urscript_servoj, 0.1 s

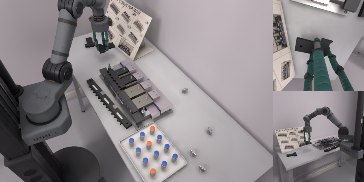R joints -47 1 35 83 -20 72 53, 458 421 926, 1 1 -100, -46 -89 -2, 52. Torso joints 709. Base. Camera 209 -660 1746, 27 60 -75, 92 -40 1
servoj([-0.8241, 0.0193, 0.6181, 1.4423, -0.3413, 1.2548, 0.9272])
rq_move(152)
set_torso([0.709])
set_base([0.000, 0.000, 0.0000])

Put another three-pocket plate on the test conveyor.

servoj([-0.7596, 0.0357, 0.4757, 1.5988, -0.3433, 1.2567, 0.8298])
rq_move(170)
set_base([0.000, 0.000, 0.0001])
